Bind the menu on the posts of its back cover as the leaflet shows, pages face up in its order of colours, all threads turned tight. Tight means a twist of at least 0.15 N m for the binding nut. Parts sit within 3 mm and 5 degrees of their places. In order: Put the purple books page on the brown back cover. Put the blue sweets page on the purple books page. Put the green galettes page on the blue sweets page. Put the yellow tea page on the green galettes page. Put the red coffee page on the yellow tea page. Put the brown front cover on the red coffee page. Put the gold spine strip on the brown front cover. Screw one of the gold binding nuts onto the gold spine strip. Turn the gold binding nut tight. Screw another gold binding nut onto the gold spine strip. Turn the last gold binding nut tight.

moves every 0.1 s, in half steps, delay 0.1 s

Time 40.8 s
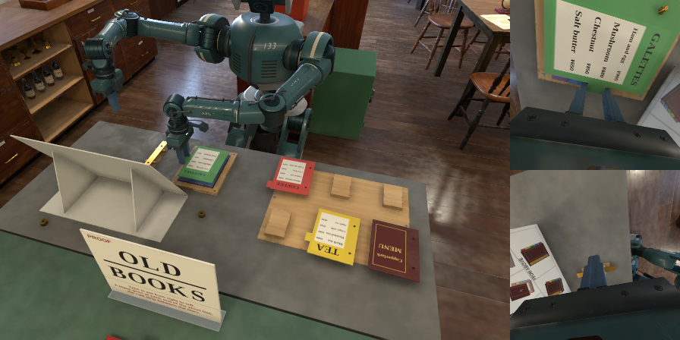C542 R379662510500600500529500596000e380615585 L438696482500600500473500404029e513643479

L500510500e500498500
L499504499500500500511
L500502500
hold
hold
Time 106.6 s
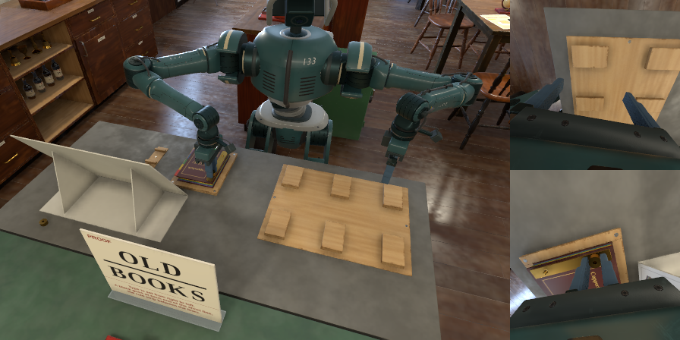C542 R465694462500600499475499403021e407626509 L601670441500600500453500412109e660628486

R501498499500390500500
R500500500500390500500
R500500500500390500500
R500500500500392500500e501494499
R500500500500392500500
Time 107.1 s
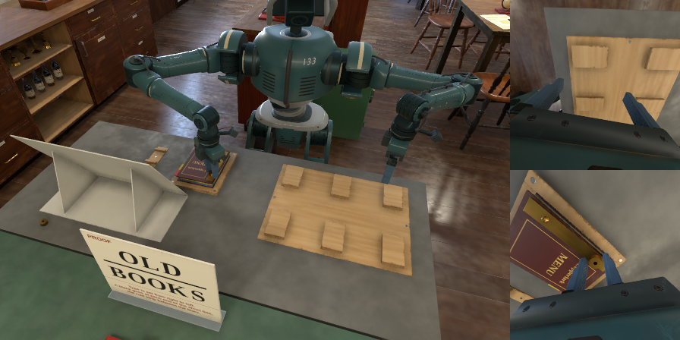C542 R465694462500600499571499430029e407626509 L601670441500600500453500412109e660628486

R500500500500392500500
R500500500500390500500
R499500499500390500500e501494499
R499500499500392500500
R500500500500392500500
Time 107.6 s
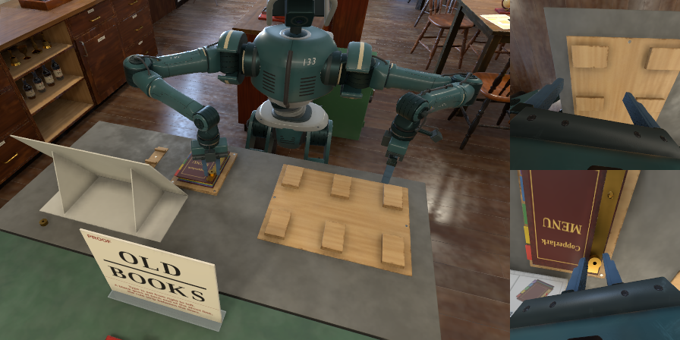C542 R465694462500600499597500525029e407624508 L601670441500600500453500412109e660629486

R500500500500390500500
R500500500500390500500e501494499
R500500500500392500500
R500500500500392500500
R500500500501390499500
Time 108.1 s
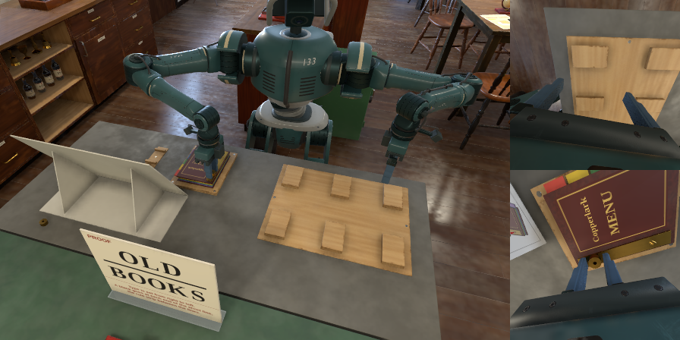C542 R465694462500600499528501596029e408624508 L601670441500600500453500412109e660629486

R500500500501392499500e500496500
R500500500500392500500
R500500500500390500500
R500500500500390500500
R500500500500392500500e500494500
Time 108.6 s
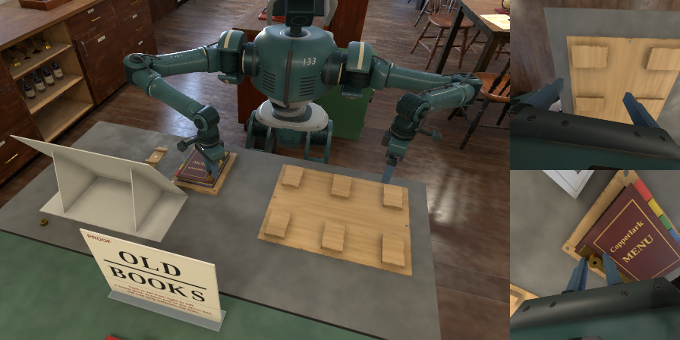C542 R465694462500600500431500573029e408624508 L601670441500600500453500412109e660628486

R500500500500392500500
R500498500500392500500
R500500500500390500500
R500500500500390500500e501494499
R500500500500398500500
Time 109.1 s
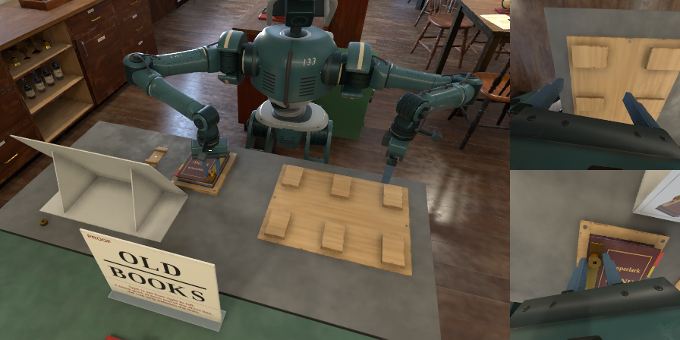C542 R465694462500600499402500478029e407624508 L601670441500600500453500412109e660629486

R500500500500438500500
hold
hold
R500500500500500500500
hold
R500500500500508500486
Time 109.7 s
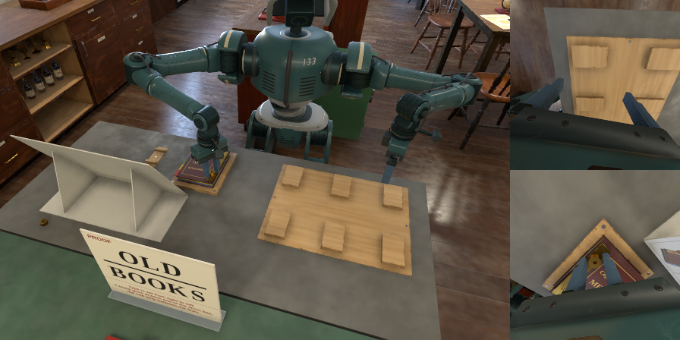C542 R465694462500600499424499435029e408623508 L601670441500600500453500412109e660629486

R500500500500546500500
R500500500500586500500
R500500500500604500500e500500500
R500500500500608500500
R500500500500610500493
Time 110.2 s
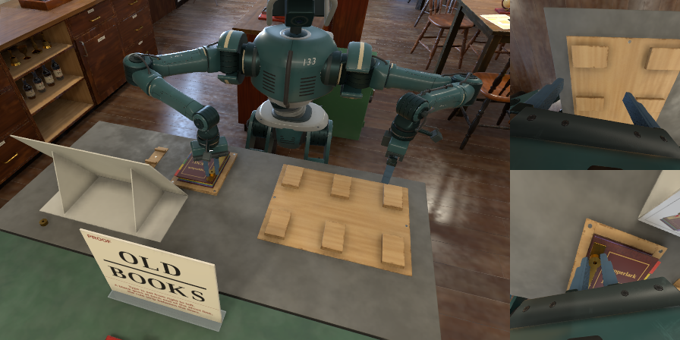C542 R465694462500600499401500483021e408623508 L601670441500600500453500412109e660629486

R500500500500610500504e500500500
R500500500500610500500
R500500500500610500500
R500500500500608500500e500498500
R500500500500608500500
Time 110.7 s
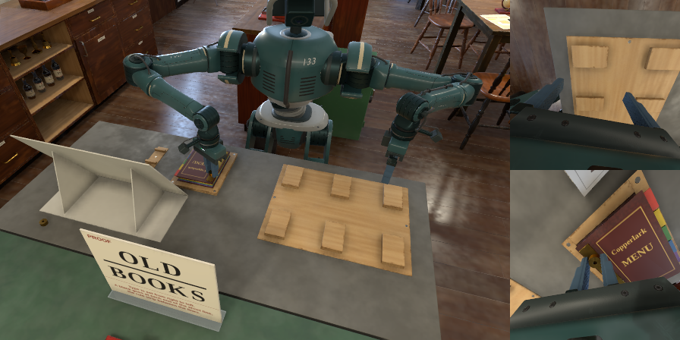C542 R465694462500600499436500577021e407624508 L601670441500600500453500412109e660629486

R500500500500610500500
R499500501500608500500
R499500501500608500500e499498501
R499500501500610500500 Le500500500
R500500500500608500500e500498500
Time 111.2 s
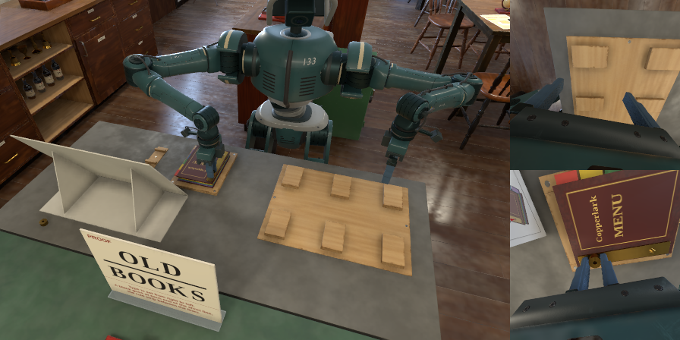C542 R465694462500600499533501594021e407624508 L602670441500600500453500412109e660628486

R499500501501610501500
R499500501501610501500
R499500501500608500500
R499500501500608500500e499496501
R499500501500610500500 Le500502500
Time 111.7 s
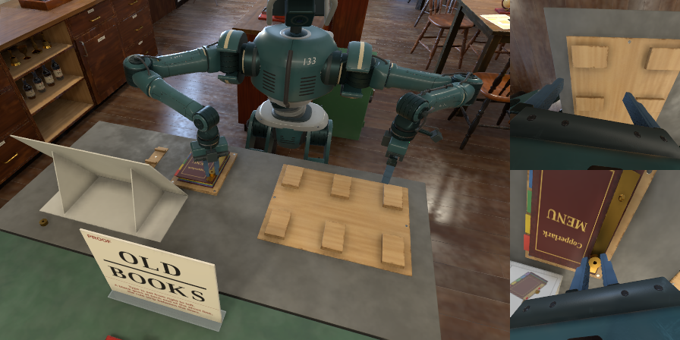C542 R465694462500600499598500520021e407625509 L602670441500600500453500412109e660628486

R501500501501610501500
R501500501501608501500e499500499
R500500500500610500500 Le500498500
R500500500500608500500e500498500
R500500500500610500500
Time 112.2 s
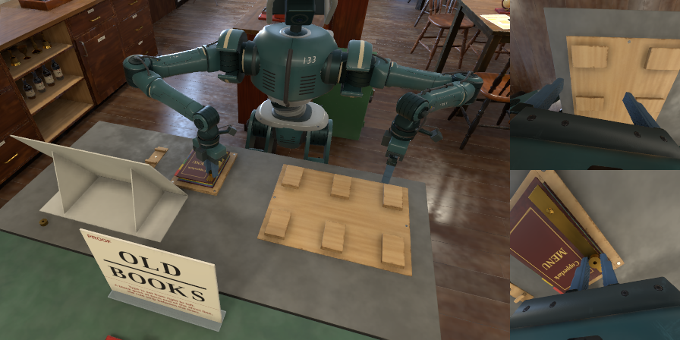C542 R465694462500600499567499426021e407625508 L601670441500600500453500412109e660628486

R500500500500608500500
R500500500500608500500
R500500500500600500500e500498500
R500500500500564500500
hold
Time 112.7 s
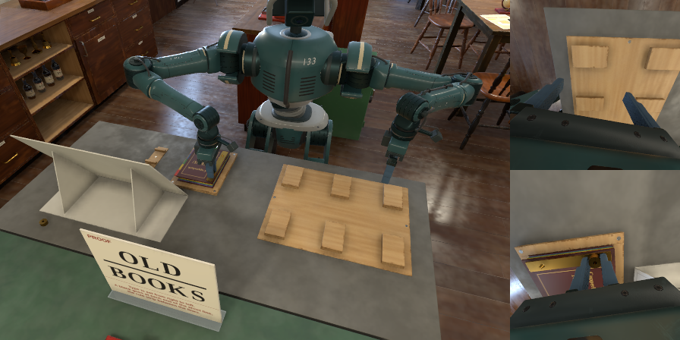C542 R465694462500600499472499404020e407626508 L601670441500600500453500412109e660629486

hold
R500500500500500500500
R500500500500492500510
R500500500500454500508
R500500500500414500500
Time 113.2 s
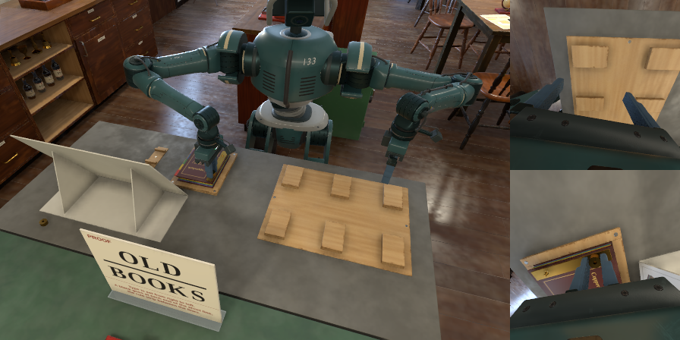C542 R465694462500600499465499406025e407626508 L601670441500600500453500412109e660629486

R500500500500396500500e500496500
R500500500500390500500
R501500501500390500500
R500500500500392500500
R500500500500392500500e500494500
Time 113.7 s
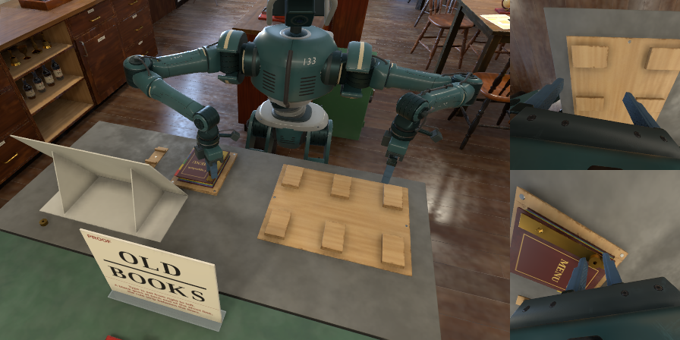C542 R465694462500600499555500417028e407626508 L601670441500600500453500412109e660628486

R500500500500392500500
R500500500500390500500
R500500500501392499500
R500500500500392500500e499492501
R500500500500390500500
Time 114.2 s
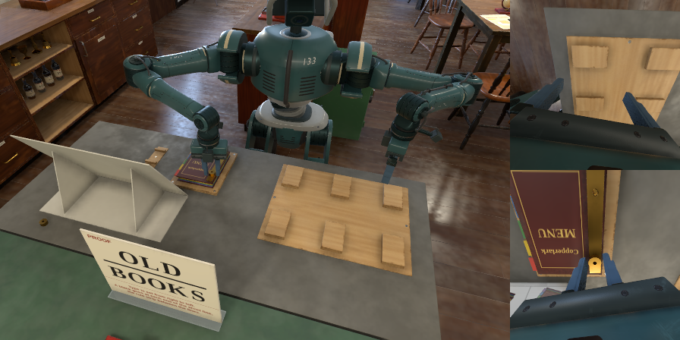C542 R465694462500600500600500505028e407625508 L601670441500600500453500412109e660628486

R500500500500390500500
R500500500500392500500
R500500500500392500500e501496499
R500500500500392500500
R500500500500392500500
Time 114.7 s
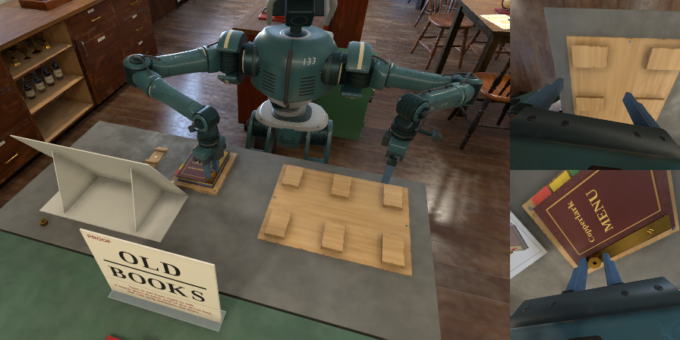C542 R465694462500600499546501589028e408624508 L601670441500600500453500412109e660629486

R500500500500390500500
R500500500500390500500e500494500
R500500500500390500500
R500500500500392500500
R500500500501392499500
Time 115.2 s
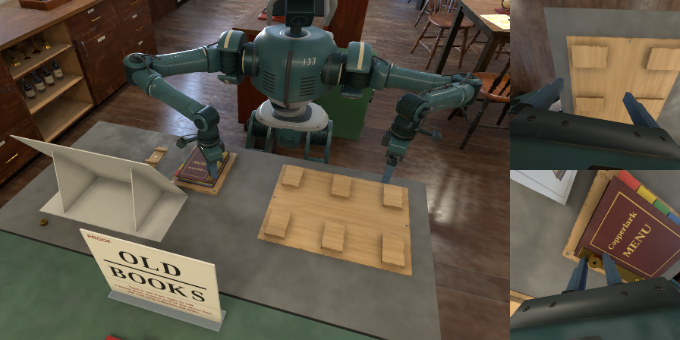C542 R465694462500600499447501585028e408624508 L601670441500600500453500412109e660629486

R500500500501392499500e501494499
R500500500500390500500
R500500500500392500500
R500500500500392500500
R500500500500390500500e501496499
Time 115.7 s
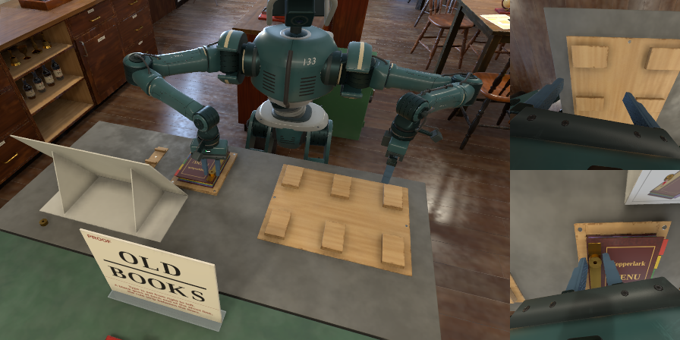C542 R465694462500600500400500498028e408623508 L601670441500600500453500412109e660629486

R500500500500400500500
R500500500500436500500
hold
hold
R500500500500500500500
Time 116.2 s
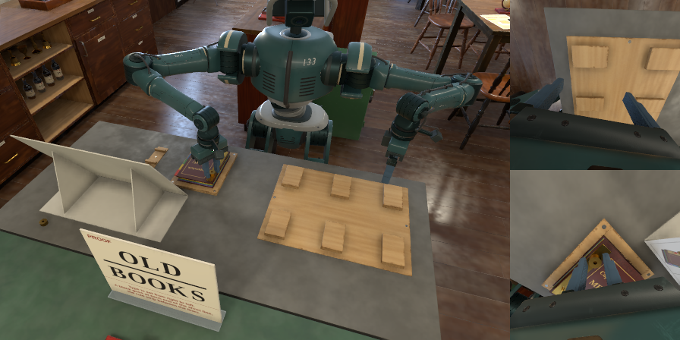C542 R465694462500600500425500434028e408623508 L601670441500600500453500412109e660629486

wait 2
R500500500500546500486
R500500500500592500500e500498500
R500500500500608500500
R500500500500610500500
R500500500500608500500
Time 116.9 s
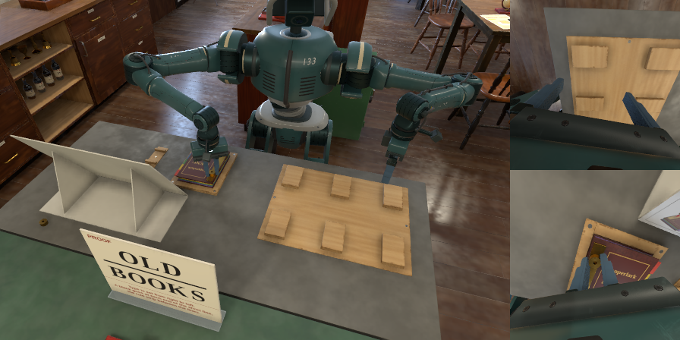C542 R465694462500600499401500483020e408623508 L601670441500600500453500412109e660628486

R500500500500610500494e499498501
R500500500500608500500
R500500500500610500500
R500500500500610500500
R500500500500610500500e500496500
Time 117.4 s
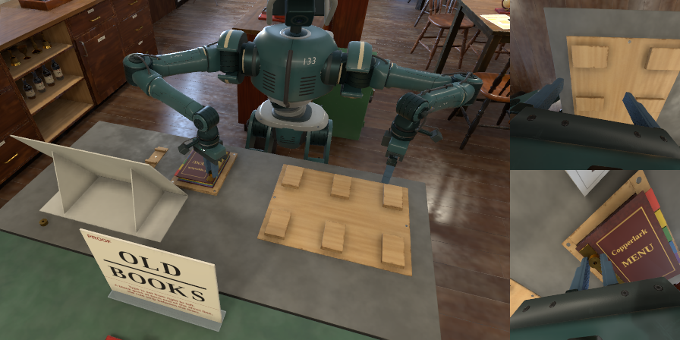C542 R465694462500600499435501576020e407624508 L601670441500600500453500412109e660628486

R500500500500610500500
R500500500501608501500
R500500500501608501500
R500500500500608500500e499496501
R500500500500608500500
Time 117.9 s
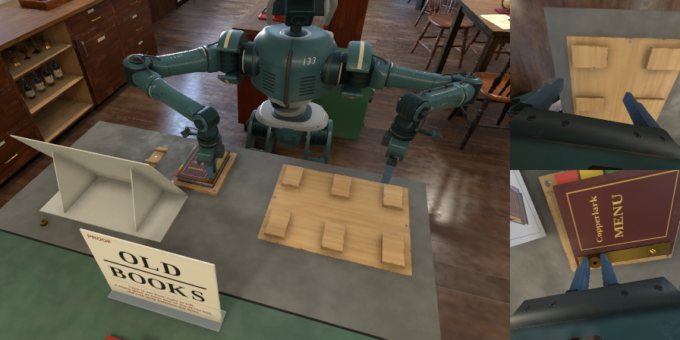C542 R465694462500600500533500594020e408625508 L601670441500600500453500412109e660628486

R500500500500610500500
R500500500500610500500
R500500500500610500500
R500500500500608500500e499496501
R500500500500608500500
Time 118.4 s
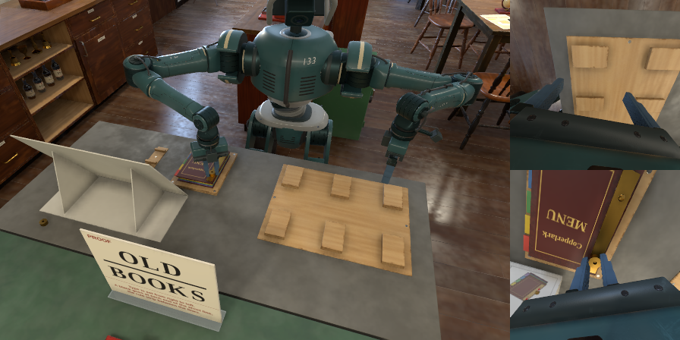C542 R465694462500600499598500519020e407625508 L601670441500600500453500412109e660628486

R500500500500608500500
R500500500501610501500
R500500500501608501500e503502497
R500500500500608500500 Le499506499
R500500500500610500500
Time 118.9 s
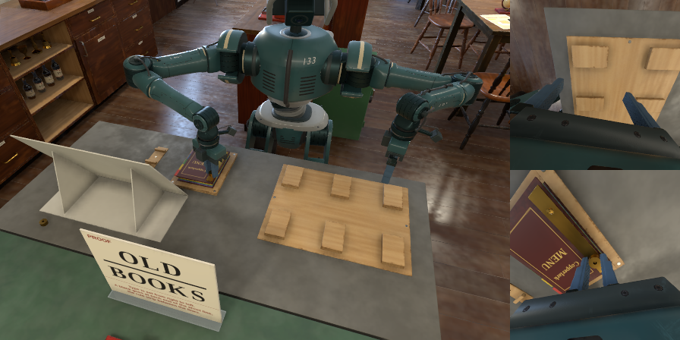C542 R465694462500600500567499426020e407625508 L601670441500600500453500412109e660629486

R500500500500610500500
R500500500501610501500
R500500500501602501500
R500500500500562500500
R500500500500522500500
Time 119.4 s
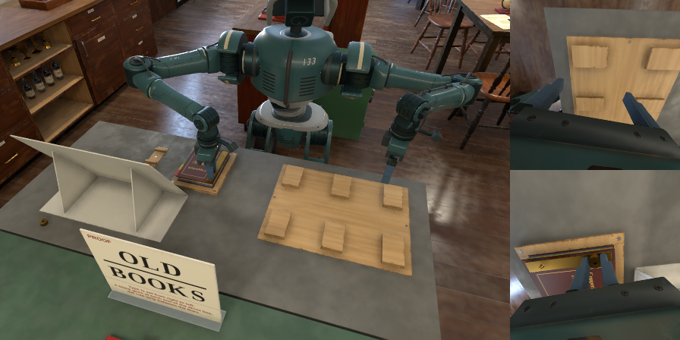C542 R465694462500600499472499404020e407626508 L601670441500600500453500412109e660629486

hold
hold
R500500500500454500510e501490499
R500500500500408500509
R500500500500392500500
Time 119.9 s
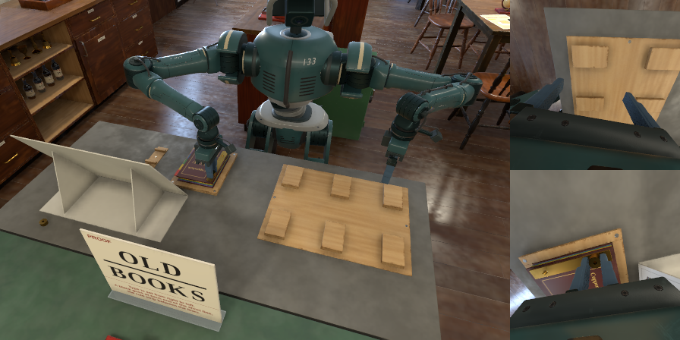C542 R465694462500600499476499403023e407626508 L601670441500600500453500412109e660629486

R499500501500392500500
R500500500500392500500
R500500500500392500500e501492499
R500500500500392500500
R500500500500392500500
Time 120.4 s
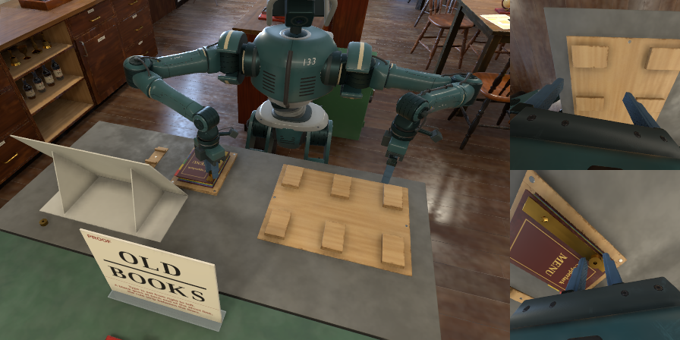C542 R465694462500600500571500430029e407625508 L601670441500600500453500412109e660629486

R500500500500392500500
R500500500500392500500
R500500500500392500500e500494500
R500500500500392500500
R500500500501390499500
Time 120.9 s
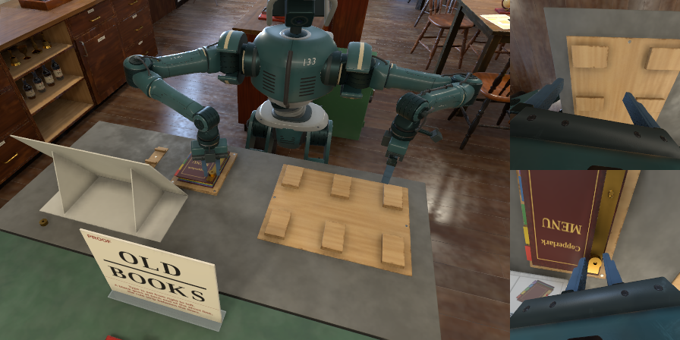C542 R465694462500600499597501524029e407625508 L601670441500600500453500412109e660629486

R500500500501392499500
R500500500500394500500e501492499
R500500500500392500500
R500500500500392500500
R500500500499392499500
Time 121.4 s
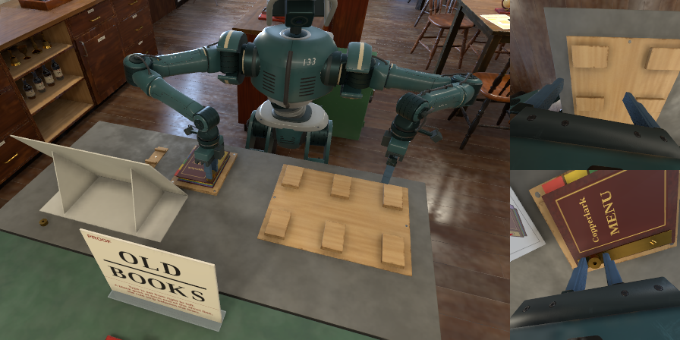C542 R465694462500600500529500596029e408624508 L602670441500600500453500412109e660629486

R500500500499390499500e501496501
R500500500500392500500 Le500498500
R500498500500392500500
R500500500500390500500
R500502500500390500500
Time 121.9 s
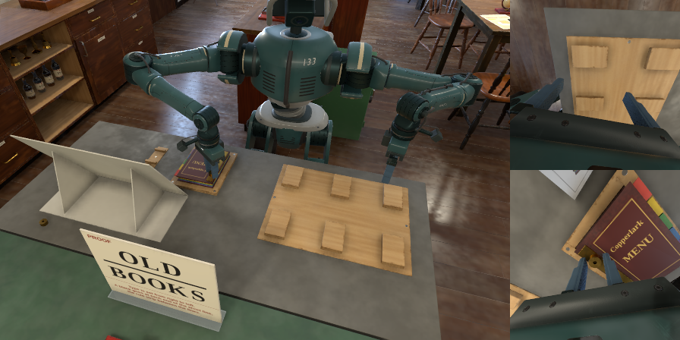C542 R465694462500600499433501574029e408623508 L601670441500600500453500412109e660628486

R500500500500392500500
R500500500501392501500
R500500500501392501500
R500500500500392500500e501494499
R500500500499400499500
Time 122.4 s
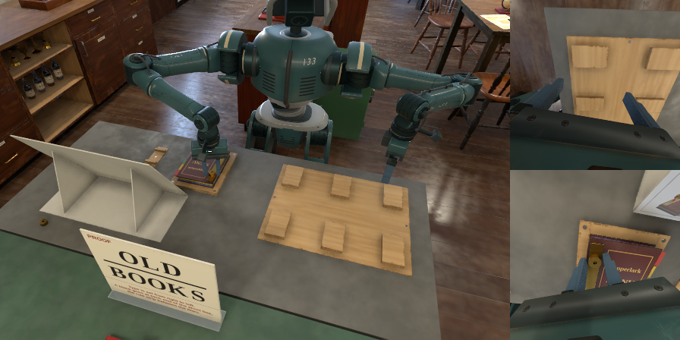C542 R465694462500600500402500479029e408624508 L601670441500600500453500412109e660629486

R500500500500436500500
hold
hold
R500500500500500500500
hold
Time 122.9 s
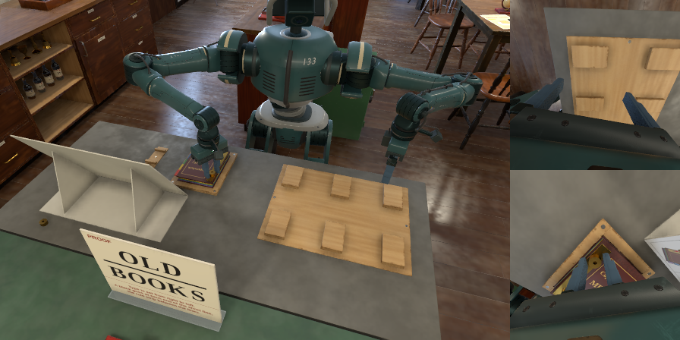C542 R465694462500600499423500436029e408623508 L601670441500600500453500412109e660628486

hold
R500500500500544500471
R500500500500588500500
R500500500500600500500e499498501
R500500500500602500500
R500500500500602500500
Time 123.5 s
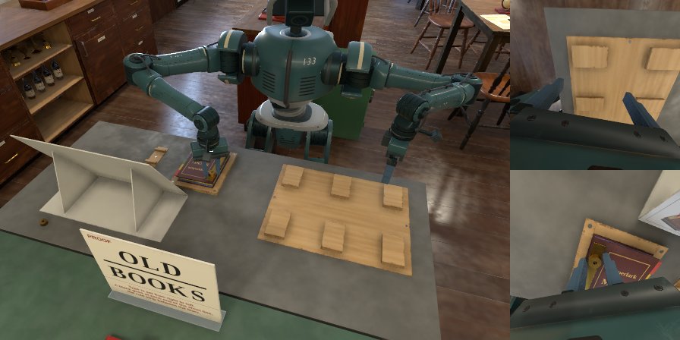C542 R465694462500600499402500482029e408623508 L601670441500600500453500412109e660628486

R500500500500604500500
R500500500500602500500e499498501
R500500500500602500500
R500500500500602500500
R500500500500602500500
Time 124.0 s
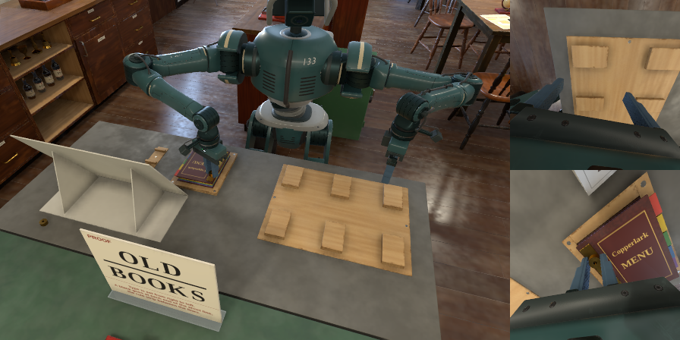C542 R465694462500600499430500571020e408624508 L602670441500600500453500412109e660628486

R500500500500604500500e499496501
R500500500500602500500
R500500500500602500500
R500500500500602500500
R499500501500602500500e499498501
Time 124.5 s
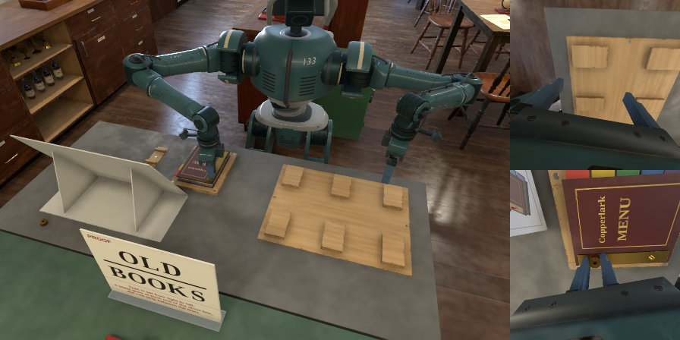C542 R465694462500600499520501598020e407624508 L601670441500600500453500412109e660628486

R499500501500604500500 Le500502500
R500500500501602501500e503500497
R500500500501602501500 Le499506499
R500500500500602500500
R499500501500604500500
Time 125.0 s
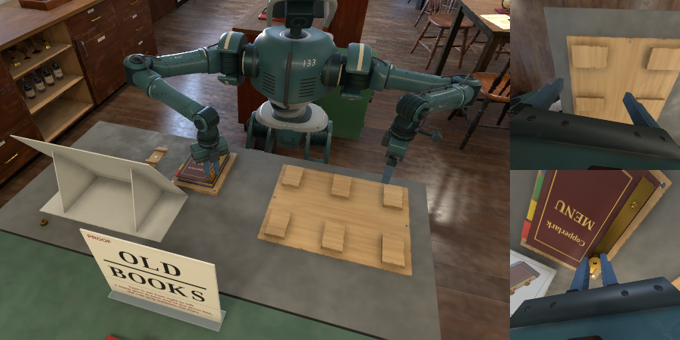C542 R465694462500600499592500539020e408624508 L601670441500600500453500412109e660629486

R499500501500602500500
R500500500500602500500
R500500500500596500500
R500500500500586500500
R500500500500572500500e501496499
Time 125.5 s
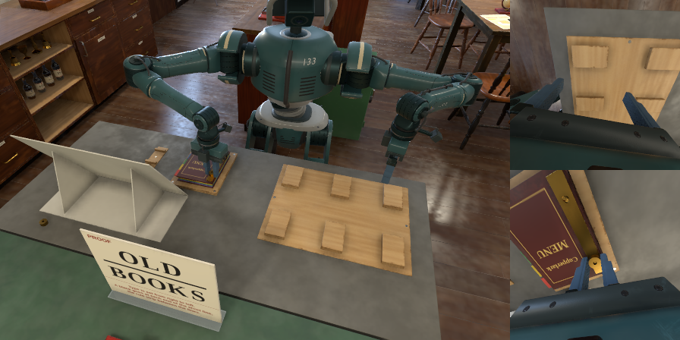C542 R465694462500600499586499449021e407626508 L601670441500600500453500412109e660629486

R500500500500556500500
R499500501501530501500
hold
R499500501500504500500
hold
